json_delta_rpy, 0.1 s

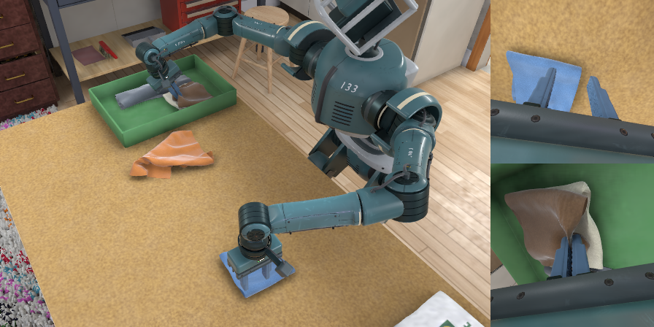R 384 -499 53, -41 -3 -91, 91 7 -41, 3. L 553 304 91, -3 0 -100, 100 0 -3, 46. Base. Camera 871 787 999, -37 -62 -69, -86 51 1

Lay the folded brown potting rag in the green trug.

{"right": {"position": {"x": 2.1, "y": -0.9, "z": -1.1}, "rotation": {"roll": -0.1, "pitch": 0.1, "yaw": 0.0}, "grip": 0.37}}
